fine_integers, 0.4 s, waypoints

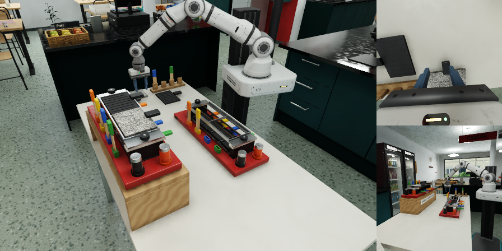R -117 -635 91, 1 0 -100, 20 -98 0, 49. Base. Camera 1233 -729 719, -80 22 -56, 27 96 0
-11686,-63488,9069,-31258,-3130,-128,4879,0,0,0

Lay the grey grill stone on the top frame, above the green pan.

-14555,-66088,8124,-31171,-4263,50,4879,21,-4,0
